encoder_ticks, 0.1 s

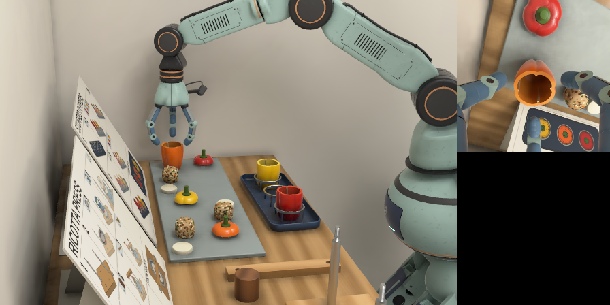R joints 8 42 61 2 68 -101, 614 -85 96, 0 1 -100, -5 100 1, 71, tips 0 -43 146, 38 22 146, -37 22 146. Torso joints 253. Camera 482 1495 616, -1 -94 -33, -100 0 2
2138,2529,2742,2068,2818,897,71,0,-43,146,38,22,146,-37,22,146,253

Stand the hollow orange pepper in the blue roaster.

2138,2541,2762,2068,2786,875,65,0,-40,146,34,20,146,-33,19,146,253
